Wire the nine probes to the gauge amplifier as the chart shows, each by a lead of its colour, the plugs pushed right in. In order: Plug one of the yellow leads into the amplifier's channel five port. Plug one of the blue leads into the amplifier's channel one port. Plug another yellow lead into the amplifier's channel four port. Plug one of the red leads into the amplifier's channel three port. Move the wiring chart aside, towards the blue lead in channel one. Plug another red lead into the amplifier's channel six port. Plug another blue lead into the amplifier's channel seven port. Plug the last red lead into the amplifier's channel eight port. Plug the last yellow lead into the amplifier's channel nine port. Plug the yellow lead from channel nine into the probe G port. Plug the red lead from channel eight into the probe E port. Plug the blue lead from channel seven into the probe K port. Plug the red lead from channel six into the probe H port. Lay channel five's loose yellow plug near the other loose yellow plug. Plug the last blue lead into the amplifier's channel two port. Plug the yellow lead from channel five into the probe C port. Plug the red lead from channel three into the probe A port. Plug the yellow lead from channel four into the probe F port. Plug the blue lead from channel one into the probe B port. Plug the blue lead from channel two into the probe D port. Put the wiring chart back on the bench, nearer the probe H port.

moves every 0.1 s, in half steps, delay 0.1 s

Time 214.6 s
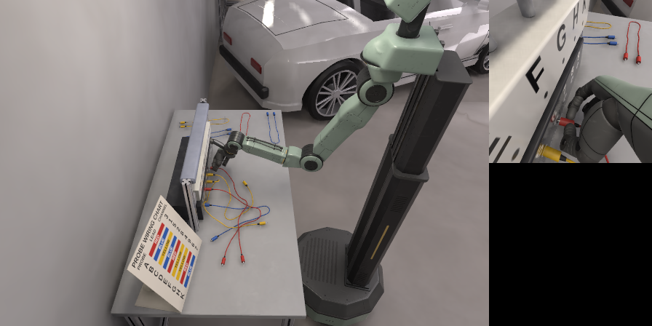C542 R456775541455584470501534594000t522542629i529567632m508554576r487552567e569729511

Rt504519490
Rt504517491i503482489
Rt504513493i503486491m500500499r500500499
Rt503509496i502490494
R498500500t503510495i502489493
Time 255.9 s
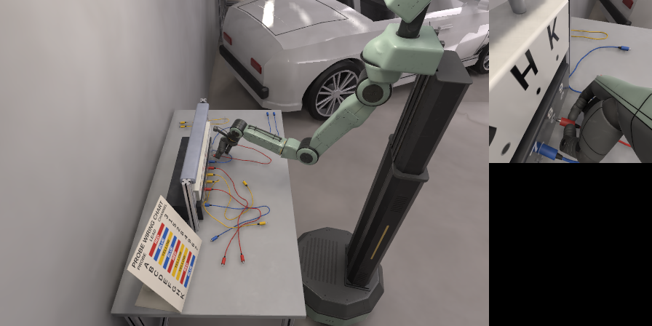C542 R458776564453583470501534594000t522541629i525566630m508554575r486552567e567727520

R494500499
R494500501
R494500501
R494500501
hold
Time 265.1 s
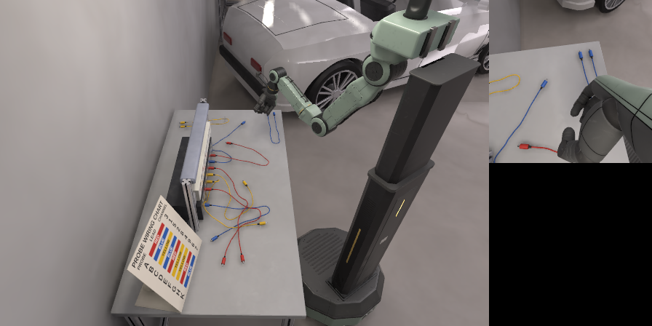C542 R513744622440573468541562567013t522534629i523579631m508553590r487548580e588713553

B500500472
B500500480
R498498499 B500500488
R497500498
B505500501
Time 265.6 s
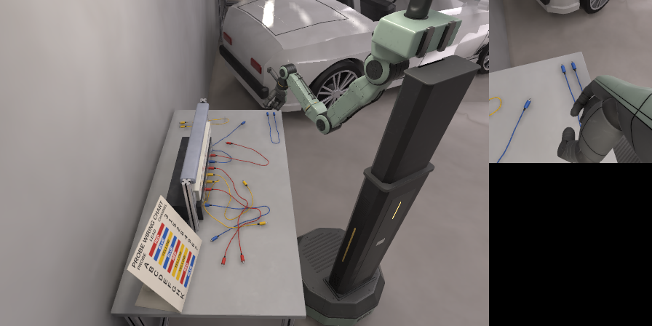C542 R525744632437573474547562563013t522534629i523579631m508553590r487548580e594713557

B513500505
B522500508
B531500512
B538500514
B545501516
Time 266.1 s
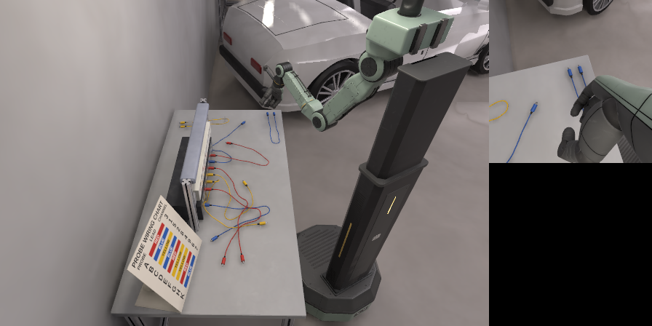C542 R518744638438573473546562564013t522534629i523579631m508553590r487548580e588713564

B551501519
B555501518
B557501519
B559501520
R498500499500498500500 B559501519
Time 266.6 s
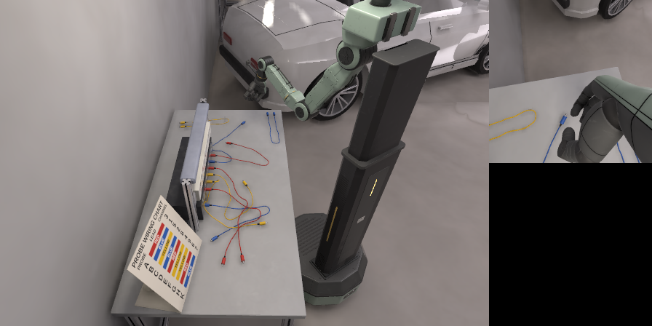C542 R495744655440573469541562566013t522534629i523579631m508553590r487548580e569713586

B558501519
R500498500 B555501519
B551501517
B545501514
B539501512
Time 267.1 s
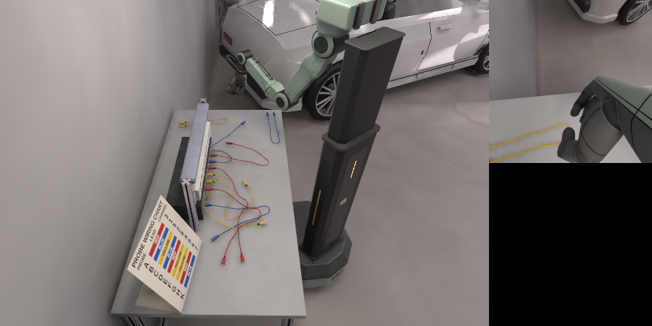C542 R467744672443573464536562570013t522534629i523579631m508553590r487548580e547713608

R503498497 B531500509
B523500506
B513500505
hold
hold
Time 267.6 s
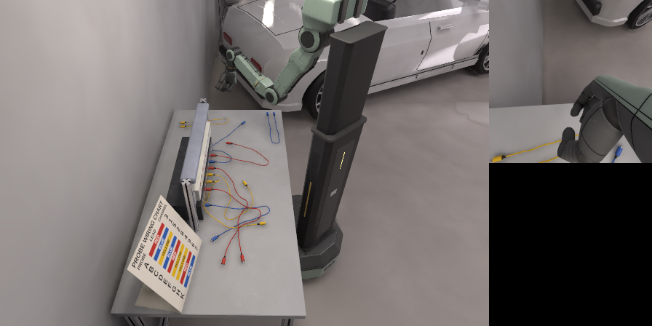C542 R454745680444573462533562571013t522534629i523579631m508553590r487548580e536713619

hold
hold
hold
hold
hold
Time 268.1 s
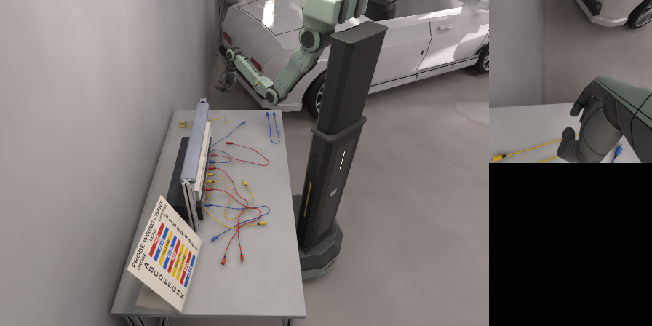C542 R454744679444573462533562571013t522534629i523579631m508553590r487548580e536713619

hold
hold
hold
R491504497503496500500
R480510492506490503500
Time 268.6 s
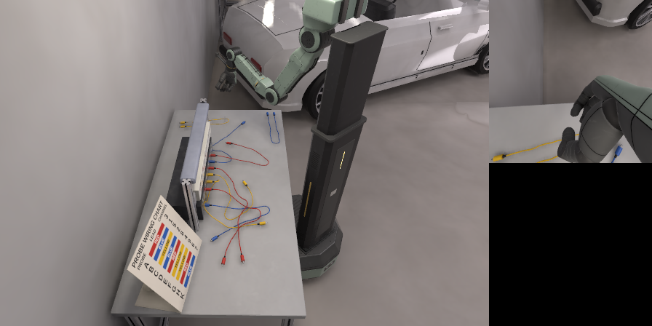C542 R454744679444573462533562571013t522534629i523579631m508553590r487548580e536713619

R461518486511482505500
R446526479517474505500
R430534473521466506500
R421538470527462509500
R418540467529460510500
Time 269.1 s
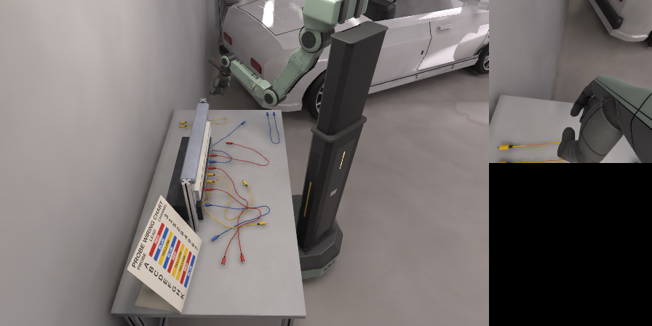C542 R442750675449576460515554583013t522534629i523579631m508553590r487548580e533713616

R418540465527460509500
R418538465527462509500
R418538465529462510500
R420540463529462510500
R422540463529464510500
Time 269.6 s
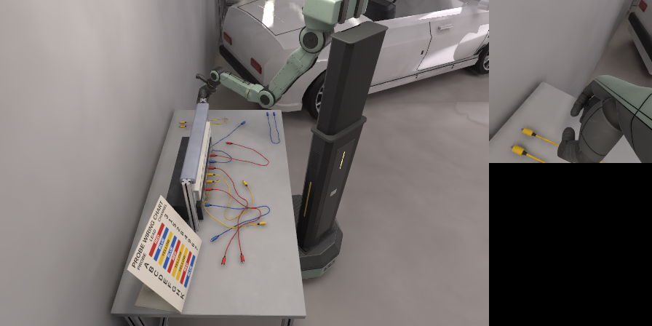C542 R420762665458583462476530592013t522534629i523579631m508553590r487548580e527712612

R434538465524472509500
R451538468517480505500
R468530478510488504500
R485522489
R496510496
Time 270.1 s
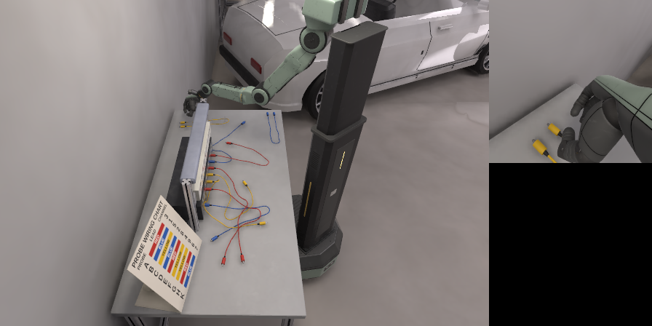C542 R404773657463587468453512587013t522534629i523579631m508553590r487548580e519707611

hold
hold
R496506496502500504500
R488518492506498508500
R481538485509496511500
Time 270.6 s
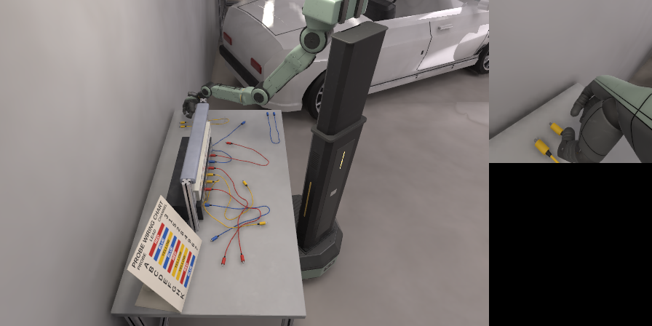C542 R403774656461587469452510587013t522534629i523579631m508553590r487548580e518707610

R477548481509494514500
R483544486506496511500
R493532493
R499516499
R500508500
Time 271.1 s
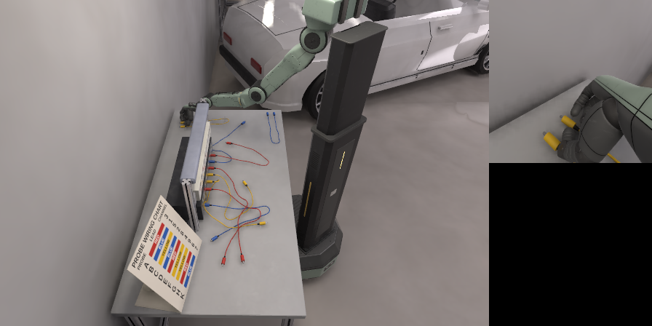C542 R398785653454585472449500586013t522534629i523579631m508553590r487548580e514705610

hold
hold
Rt500501500i500498500
Rt500504500i501495500
hold
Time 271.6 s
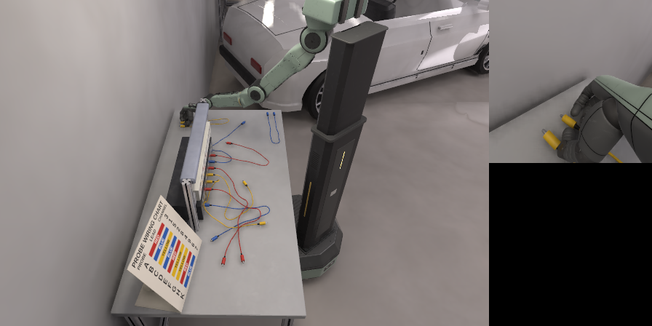C542 R398785653454585473449500586013t522534629i523579631m508553590r487548580e514704611

Rt500504500i501495500
Ri500495500
Ri500495500
Rt499502500i500495500
Rt499503500i500499500
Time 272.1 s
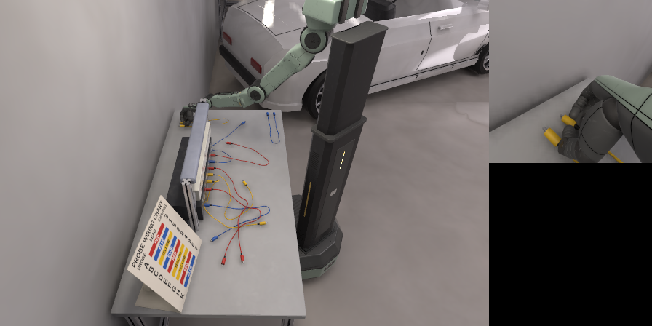C542 R398786653454585473449500586005t523538629i524571631m508552590r487548580e514704611

Rt500503498i501496498m500500499
Rt500511495i502489494m500500497r500500497
Rt502517491i504483490m500500496r500500496
Rt502518491i504483490m500500496
Rm500500496r500500497
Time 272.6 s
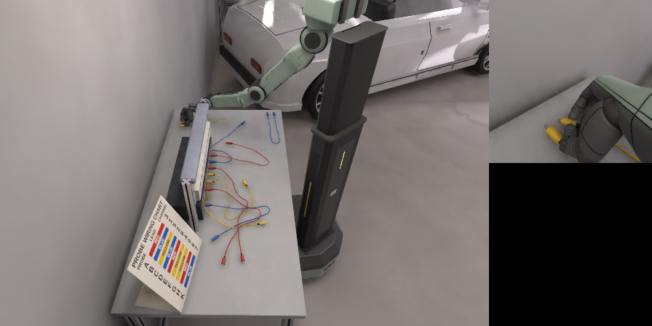C542 R398786653454585473449500586000t522541628i525567630m508552587r486549577e514704611

Ri504483490m500500496r500500497
Rt502518491i504482490m500500496r500500497
Rm500500496r500501497
Rt502519491i504482489m500500496r500501497
hold
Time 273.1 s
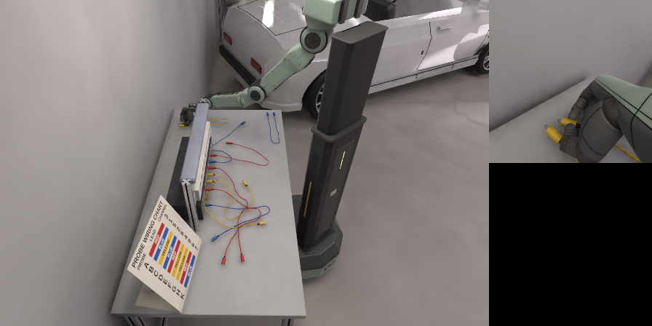C542 R398785653454585473449500586000t522541628i525567631m508553580r486549572e514704611

Ri504482488m500501497r500501497
R501502499
R501500499
R500494500i504481488r500501499
R501486501t503518491i504483489
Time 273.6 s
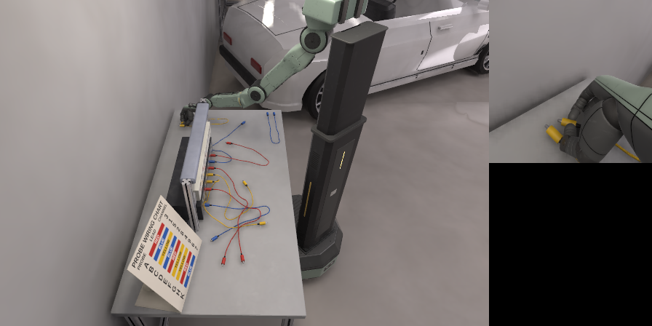C542 R398785653454585473449500586000t522541628i525567631m508554576r486550568e514705610

R503470503t502514494i503486493m500501499r500501498
R506454503t501509496i502490495r500501498
R507444504r500501499
R509448505t502511495i502488494
R507460504t502513493i503487492r500500501
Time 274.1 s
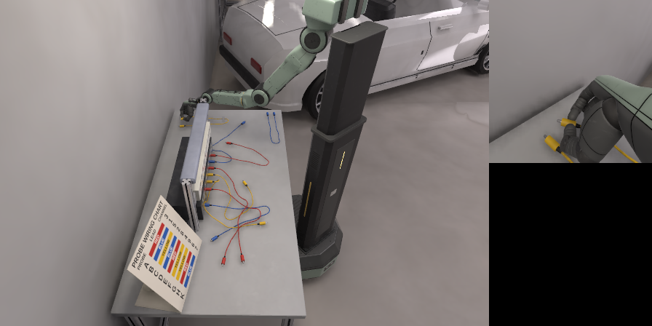C542 R399776653454585473449500586000t522541629i525567631m508555575r486552566e519709608

R503476503t502515493i503485491
R501490501i500486491
R500498500t502510495i496490494
Ri501490494
hold
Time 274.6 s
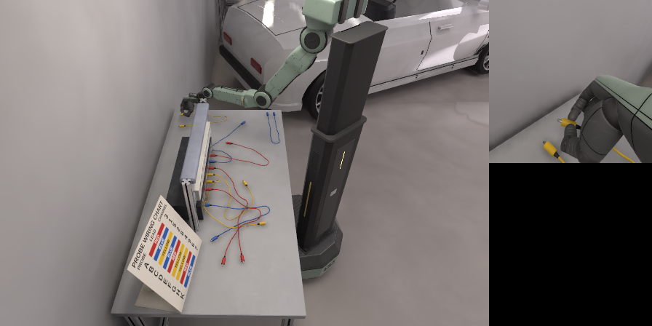C542 R400770654454585473449500586000t521541629i524566632m508555575r486552567e521710608

R501498499
R508496494499500499500
R518492487497502497500t503510496
R534484472494506495500
R550476459491510492500t502511495m500500501
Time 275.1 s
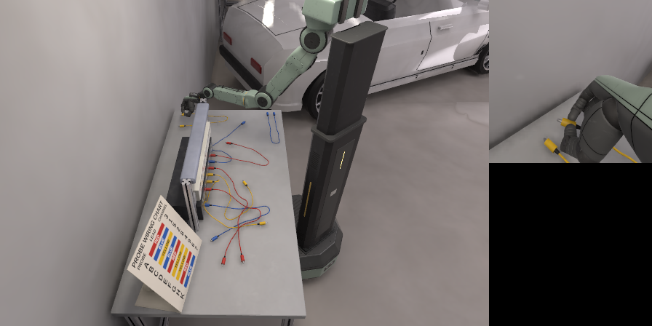C542 R402769652455585472450502586000t521541629i524566632m508555575r486552567e523712607

R562470448490512488500t502513494i502488493
R567466443487512488500t502515493i503486491
R570466442487512488500t503516492i504484490
R573468442488512486500t503518491i504483489
R573468442490510488500t503520489i504481487
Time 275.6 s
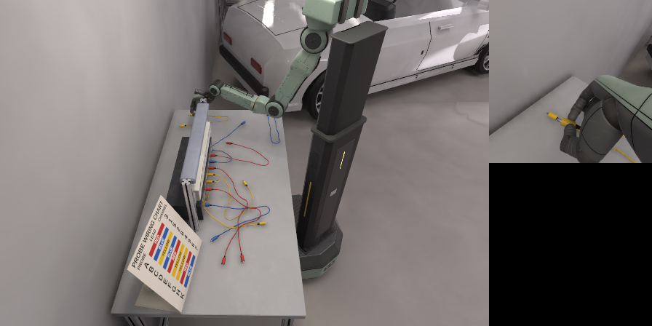C542 R420761638459586469461514591000t522541629i524566632m508555576r486552567e537720597

R576470445490510488500
R577470446488510486500
R579472448490510488500
R577476446491508486500
R576482442491508486500
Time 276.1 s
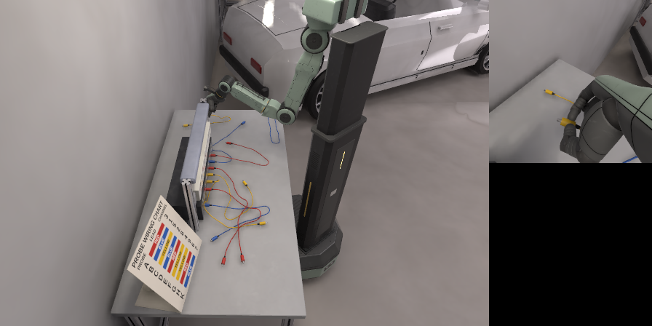C542 R441752623465587466474526593000t522541629i525566632m508555576r486552567e551724590

R571492435491512489500
R563506427493514490500
R548522419493514493500
R533536415494516497500
R521548413497518503500
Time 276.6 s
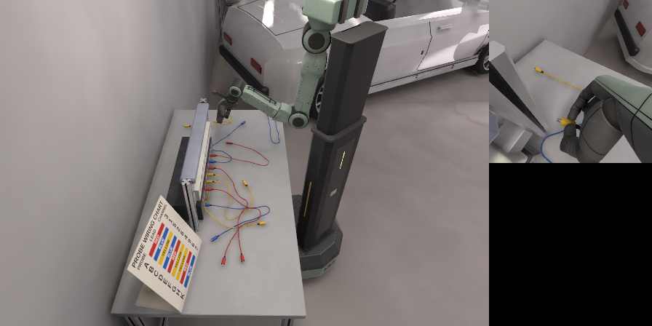C542 R459751604467588464488533593000t522541629i525566632m508555576r486552567e564726584

R514554415497516506500
R509558420497514509500
R503560426499512510500
R495556441499508510500
R487548461499504507500
